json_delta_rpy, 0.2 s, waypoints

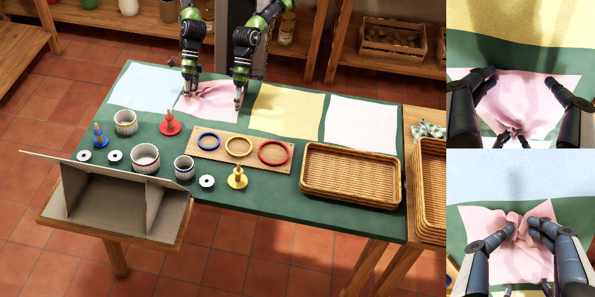R 423 -97 18, 0 0 -100, -100 0 0, 21, tips 0 -18 145, 12 19 146, -12 20 146. L 423 93 22, 0 0 -100, 100 0 0, 81, tips 0 50 145, 12 -48 146, -12 -48 146. Base. Camera 1642 294 1187, -63 -13 -76, -23 97 1

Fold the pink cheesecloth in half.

{"right": {"position": {"x": 0.0, "y": 0.4, "z": 6.4}, "grip": 0.19, "thumb": {"thumb_x": 0.0, "thumb_y": -3.0, "thumb_z": 1.0}, "index": {"index_x": 0.0, "index_y": 2.0, "index_z": 1.0}, "middle": {"middle_x": 0.0, "middle_y": 0.7, "middle_z": 0.2}}, "left": {"position": {"x": -0.4, "y": -0.5, "z": 5.4}, "thumb": {"thumb_x": 0.0, "thumb_y": 0.2, "thumb_z": 0.2}, "index": {"index_x": 0.0, "index_y": -0.1, "index_z": 0.2}, "middle": {"middle_x": 0.0, "middle_y": -0.2, "middle_z": -0.5}}, "base": {"forward": 0.1, "left": 0.0, "turn_left": 0.0}}
